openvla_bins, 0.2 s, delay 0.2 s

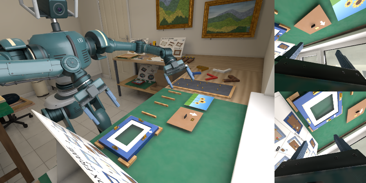R -114 79 539, 56 80 22, 68 -60 42, 88. L 242 -50 778, 34 86 -38, 93 -37 -1, 110. Base. Camera 496, -9 -90 -42

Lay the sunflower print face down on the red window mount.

127 123 105 165 170 135 232 130 132 135 107 87 133 255 128 128 128
